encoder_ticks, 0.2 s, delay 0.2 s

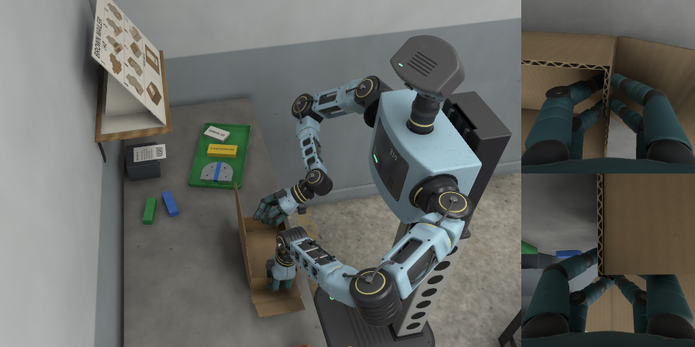R joints 42 44 -88 127 -13 -84 1, 445 -109 70, 83 -1 -55, 1 100 0, 3, tips 18 -11 128, 19 8 127, -19 10 135, -19 3 129. L joints 85 38 -112 108 69 -60 -13, 443 108 27, 16 -9 -98, 1 100 -9, 0, tips 18 8 131, 19 -6 128, -19 -3 130, -19 9 130. Torso joints 726. Base. Camera 624 831 1249, -13 -69 -72, -98 20 -1
2524,2547,1044,3498,1897,1093,2055,3,18,-11,128,19,8,127,-19,10,135,-19,3,129,3017,2483,772,3277,2836,1362,1899,0,18,8,131,19,-6,128,-19,-3,130,-19,9,130,726,0,0,2048

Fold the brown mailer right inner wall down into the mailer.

2518,2544,1041,3479,1902,1106,2062,0,18,8,118,19,-12,115,-19,-34,101,-19,33,104,3013,2481,771,3272,2836,1365,1897,0,18,-2,126,19,9,120,-19,34,97,-19,-28,102,725,0,0,2048
